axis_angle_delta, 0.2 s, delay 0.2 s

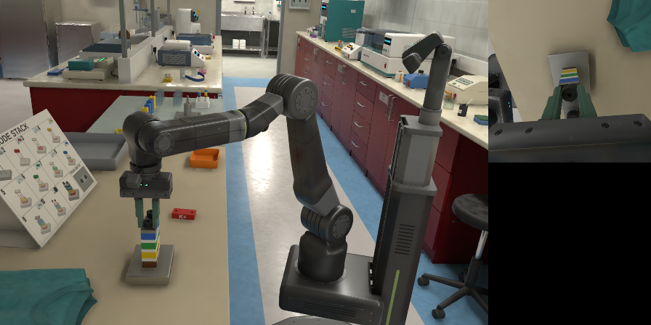R 467 367 146, 0 0 -100, 97 23 0, 23. Base. Camera 65 1204 664, 20 -91 -37, -97 -23 4

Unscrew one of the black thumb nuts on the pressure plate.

position: 0.0 0.0 0.0; rotation: 0.00 0.00 1.00 54.6; gripper: 1.8
base: 0.0 0.0 0.0
